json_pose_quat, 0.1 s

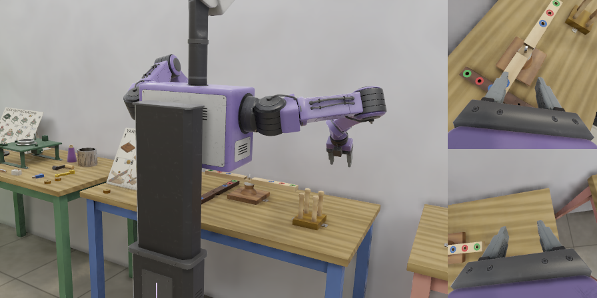R 612 -350 226, 57 1 -82, 1 -100 0, 61. L 564 146 152, 21 -55 -81, -94 -35 0, 57. Base. Camera -1079 -696 636, 86 46 -22, 47 -88 3
{"right": {"position": [0.612, -0.350, 0.226], "rotation": [0.003, -0.954, -0.003, -0.301], "gripper": 0.061}, "left": {"position": [0.564, 0.146, 0.152], "rotation": [0.177, 0.779, -0.544, 0.257], "gripper": 0.057}, "base": [0.000, 0.000, 0.000]}

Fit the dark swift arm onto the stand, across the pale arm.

{"right": {"position": [0.612, -0.350, 0.227]}, "left": {"position": [0.542, 0.156, 0.146], "rotation": [0.152, 0.834, -0.455, 0.274]}}
